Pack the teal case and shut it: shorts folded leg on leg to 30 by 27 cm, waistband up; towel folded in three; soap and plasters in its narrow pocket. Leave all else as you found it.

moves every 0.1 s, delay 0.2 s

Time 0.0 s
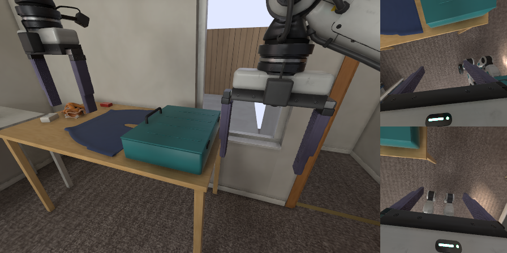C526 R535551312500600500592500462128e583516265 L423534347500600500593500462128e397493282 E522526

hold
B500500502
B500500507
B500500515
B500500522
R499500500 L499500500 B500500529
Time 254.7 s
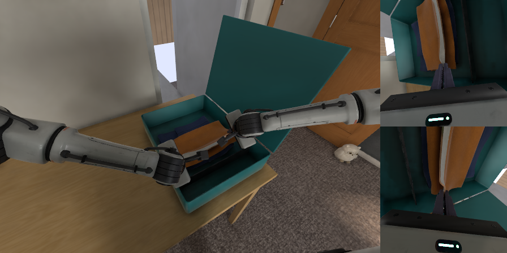C545 R546626367505579561460445573003e602536301 L490628334502580560541554427004e421541287 E489545

hold
hold
R501500499 L500500499
R502499495 L502499496
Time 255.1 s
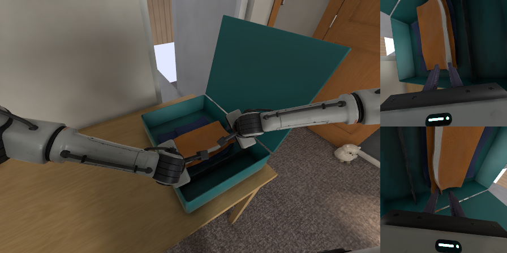C545 R546626367505579562460445573032e602536301 L489628335502580560541554427032e421541287 E489545

R504497492 L504497492
R505494490 L506494489
R505492489 L505492489
R505489489499500499500 L504488489
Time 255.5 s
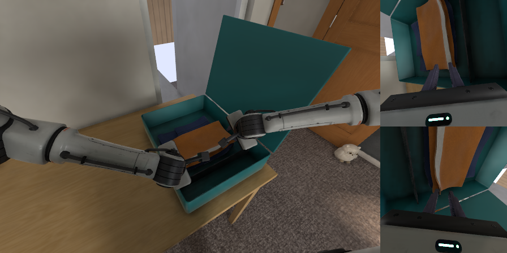C545 R547625365505579562460445573032e604535299 L490628333502580560541554427032e422541287 E489545

R504485489498500499500 L504485490499500500500
R502482490498500499500 L502482490498500499500
R501480491498500499500 L501480491498500499500
R500479492498501498500e503496497 L500479493498500499500e496483498
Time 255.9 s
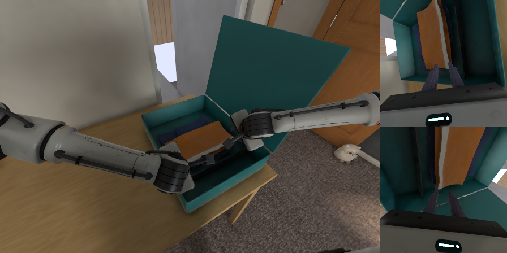C545 R549620360506579561459446574032e608533296 L492623328503580560541554426032e422538287 E489545

R499479494498500498500e501488498 L499479494497500499500
R499481495497500499500e498484499 L499479494497499499500
R498480495 L498479495498499500500
R498482495498500499500 L498479495498500500500
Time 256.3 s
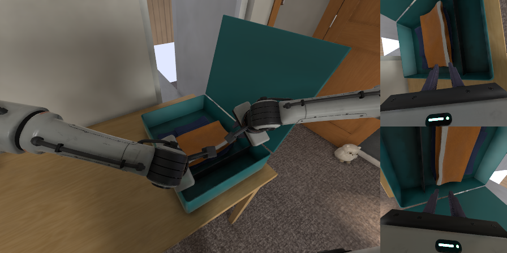C545 R549611357507581558458450575032e610529295 L492613324504582557542550424032e419531286 E489545

R498482496498500499500 L498479496498499500500
R497484497498500499500 L497482497497499500500
R498486498 L498483498
R497488499499500499500 L498485499498500500500
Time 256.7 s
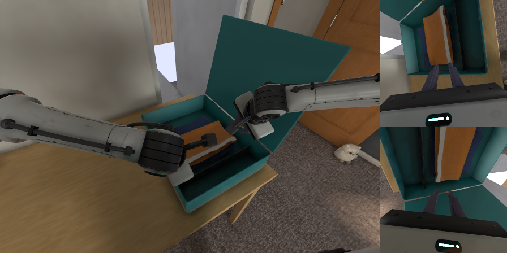C545 R548603355508583556458452577032e610524294 L492604322504584554543548424032e417525285 E489545

R498490499499500499500 L498489499
R499495499
L500499499
hold
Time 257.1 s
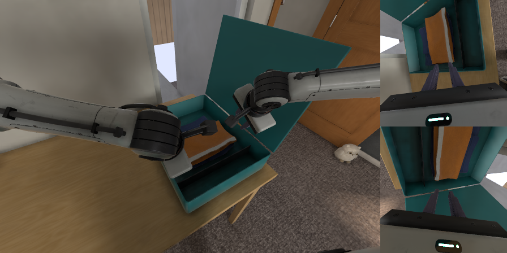C545 R547597354509584554457454578032e609521294 L491597321504585552543545422032e415522284 E489545

hold
E502500
E517498
E543494
E575490
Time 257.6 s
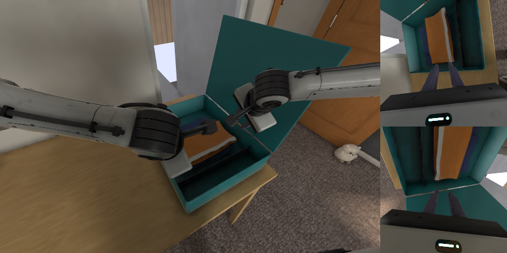C545 R547597354509584554457454578032e609521293 L491597321504585552543545422032e415522284 E489545

E605486
E629482
E644480
E649479
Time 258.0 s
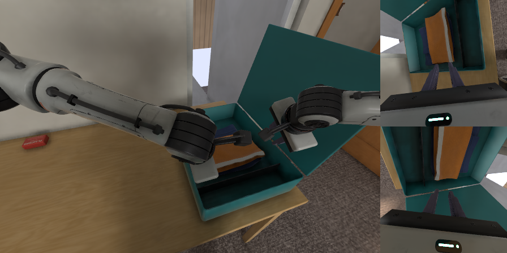C543 R579598336524584549480454587032e623522261 L516598320518585549521545413032e433522304 E504543

E644480
E627482
E602486
E569491
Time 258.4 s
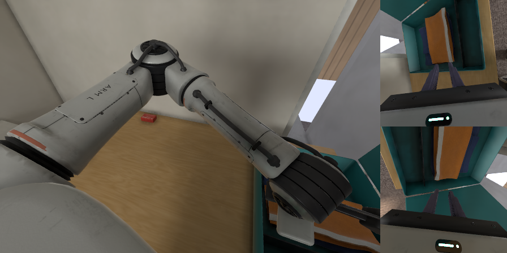C538 R628599266549584525536454582032e618524180 L567600291543585529465545418032e492524328 E541537

hold
hold
hold
hold
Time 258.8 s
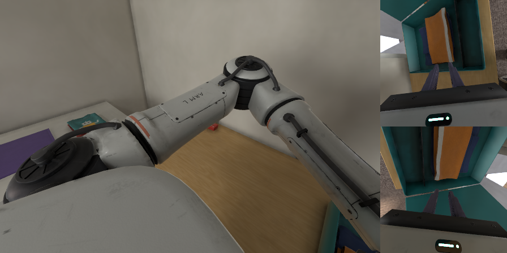C535 R633601217554584506562454563032e593525141 L585601262551585511438545436032e528526324 E562535

hold
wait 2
R501499503501502501500 L495499511500498503503
R502497507503505503500 L488498523501497506508e488492513
R503496510505508504500 L482498532501497507500
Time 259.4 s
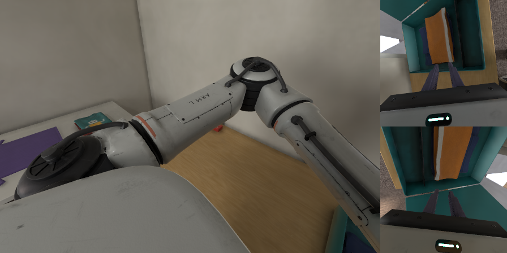C535 R633601215555584505564454562032e591525139 L586601261551585510437545437032e530526323 E563534

R504495512506509504500 L478499538501497509507
R505494512506509505500 L476499541501496510500
R505494512506509505500 L477498541501496510505
R504495512506509505500 L476499539501496510500
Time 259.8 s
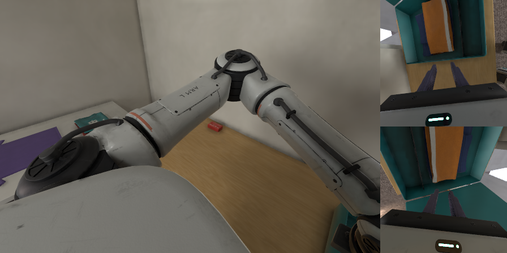C535 R634599219551586506572454552032e593525143 L579600274541590514435539435046e522523332 E563534

R504494513506509504500 L475500539501496510505e473497518
R504494513506509504500 L475500539502496510500e473497517
R504494512506509505500 L474499539502496510505e474498514
R504495512506509505500 L473499538501495510500e474500513
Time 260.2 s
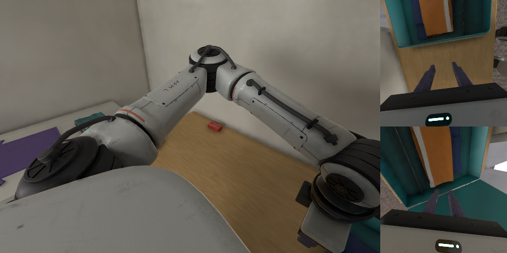C535 R636597225545589507582456537032e594524147 L568600292526595516434530431056e509523342 E563534

R505494512506509504500 L473500537501495510505e474500512
R505494513506509504500 L472501537502496510500
R504495513506509505500 L471500536502496510506
R504494512506509505500 L470500534501496509500
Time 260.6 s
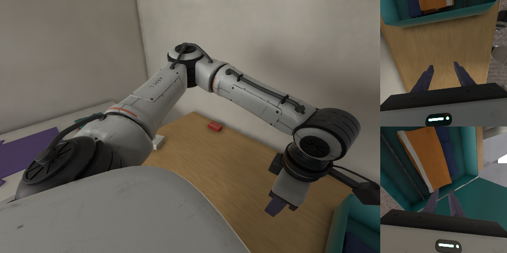C535 R638594230539591509589459521032e596524151 L556600309511598519434521428066e497523349 E563534

R504494512506509504500 L470500533500496508505
R504494513506509504500e501497508 L470500533500496505500
R504494513506509505500e501497509 L470501532500496502506
R505494513506509505500e501499508 L470502532499496501500
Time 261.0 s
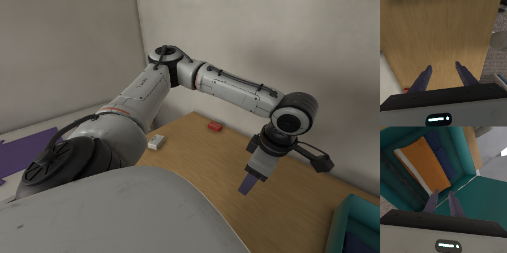C535 R640592236534593512594465504032e597524155 L543600324496598520436513424077e484525353 E563534

R505494513506509504500 L470503532499495501505
R505494513506509504500 L470503532499495501500
R504494513507509505500 L469503532499496502506
R504494513506509505500 L469503532499496502500
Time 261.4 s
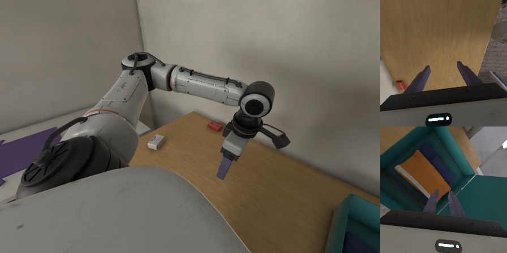C535 R642589241529594516595472488032e597523159 L530601339493598518441510420088e465530356 E563534

R505494512506509504500 L470504532499496501505
R504494513506509504500 L470505533499496501500
R504494513506509505500 L469506532499496501506
R505494513506509505500 L469506532499496502500
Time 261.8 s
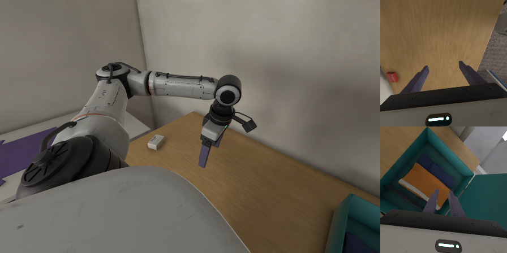C535 R644586247525594522594481472032e598524163 L516602353490598515446507416099e448536354 E563534

R505494513506509504500 L470506532499495502506
R505494513506509504500 L470506532499495501500
R504494512506509504500 L470507531499496501505
R504495509505507503500 L470507531499496501500
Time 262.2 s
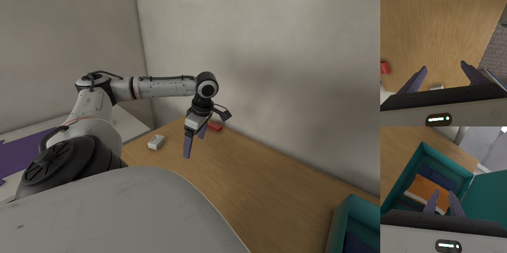C535 R646584253522594527590491458032e598524167 L502605368488599512452504412111e436541349 E563534

R503497506503505502500 L471507532499496501506e491507494
R501499504e500498503 L471507531499496502500e492507497
Re500497501 L471508531499496502500e494505498
R500499500 L472509532
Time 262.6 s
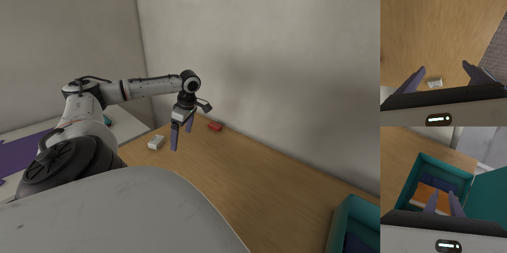C535 R648581257520593531585499448032e598525170 L489608382486599508458501409122e430543346 E563534

L472510531
L473512532501499500500
L474514532
L475516532
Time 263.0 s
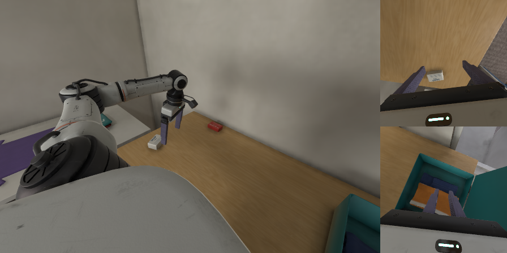C535 R648581257520593531585499447032e598524170 L476612396484599506461499408122e428545345 E563534

L475517532
L475518532
L477518531
L483514525
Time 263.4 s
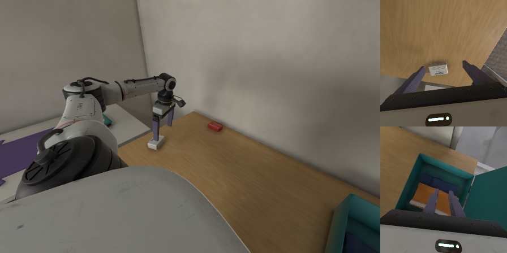C535 R648581257520593531585499447032e598524170 L465619410484599506462499408122e431543347 E563534

L489509516
R500500500501500501500 L495504508
hold
R500500500500500500500
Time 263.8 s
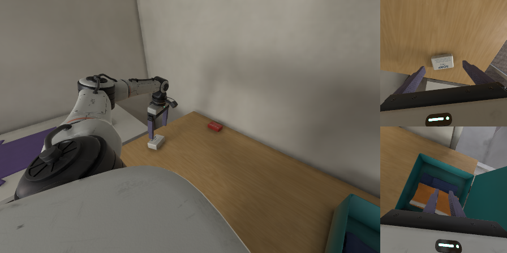C535 R648581257520593531585499447032e598524170 L456625421484599506462499408122e437542350 E563534

R500500500
hold
hold
L499508501
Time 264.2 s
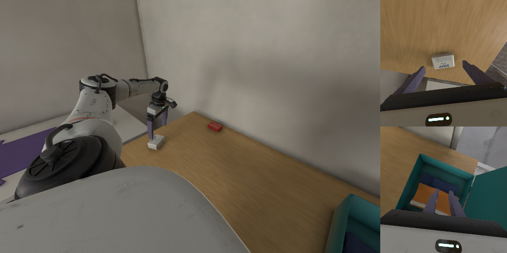C535 R648581257520593532585500447032e598525170 L456625421484599506462500408122e437542350 E563534

L497516501
L496522501
L495525502
L495527503
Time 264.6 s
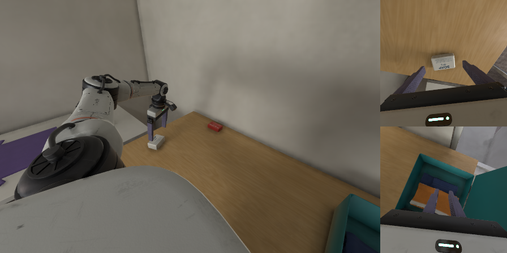C535 R648581257520593532585500447032e598525170 L455630422484599506462500408122e439542350 E563534

L495527502
L495527502
L495526503
L496520502
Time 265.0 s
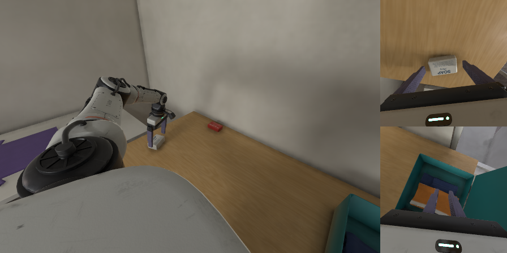C535 R648581257520593532585500447032e598525170 L453642422484599506462500408122e444543353 E563534

L498513501
L499506501
L500502500
hold
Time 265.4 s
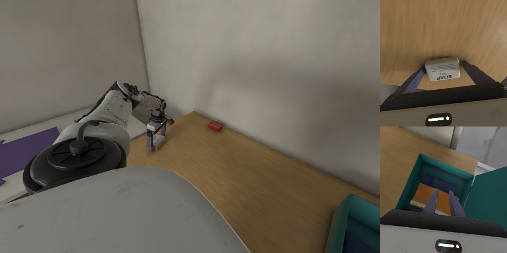C535 R648581257520593532585500447032e598525170 L451650423484599506462500408122e450547354 E563534

hold
L500500500500500500494
hold
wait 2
L500500500500500500494
